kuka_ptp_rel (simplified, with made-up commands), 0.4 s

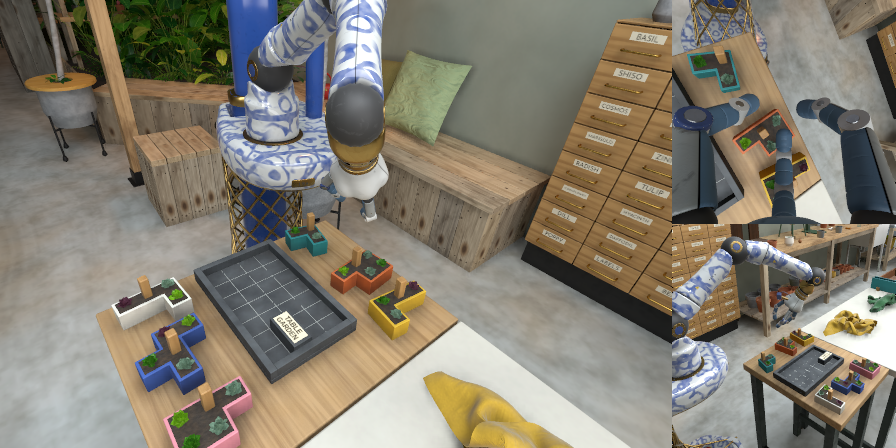R joints -22 52 -40 77 40 100 -81, 494 70 168, -50 32 -81, 53 85 1, 38, tips 0 -36 147, 20 12 146, -20 11 147. Torso joints 539. Base. Camera 1034 -193 522, -76 31 -57, 34 94 5

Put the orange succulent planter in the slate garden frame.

PTP_REL {A1 -0.27, A2 -0.75, A3 -2.86, A4 7.51, A5 9.21, A6 -11.51, A7 12.57}
GRIP(38.2)
